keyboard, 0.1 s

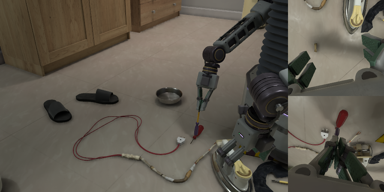R 236 610 985, -23 89 -38, 87 2 -48, 4. L 253 512 543, -7 98 16, 91 0 41, 112. Camera 756, -1 49 87, 100 2 0

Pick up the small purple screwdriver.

R> r5 s1 x4
